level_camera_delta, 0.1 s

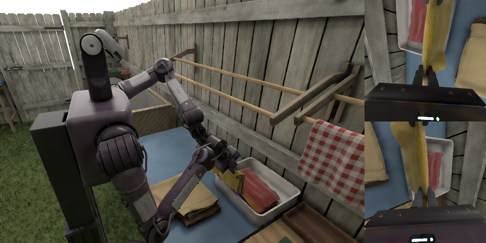R 230 586 687, 49 83 28, 72 -56 41, 10. L 161 586 811, 48 83 28, -72 56 -41, 10. Base. Camera 811, 0 44 90, 100 1 0

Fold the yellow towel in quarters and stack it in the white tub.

R499499500500500500497 L499499500500500500497 B509467496
